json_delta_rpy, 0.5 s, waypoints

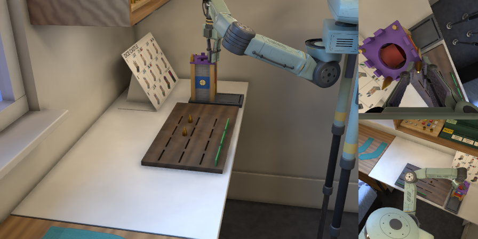R 666 -193 231, 1 0 -100, -86 50 -1, 17. Base. Camera 410 1566 770, 21 -88 -43, -98 -22 -3

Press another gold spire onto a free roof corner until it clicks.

{"arm": {"position": {"x": -0.2, "y": -0.1, "z": -15.8}, "grip": 0.00}, "base": {"forward": -0.1, "left": 0.0, "turn_left": 0.0}}
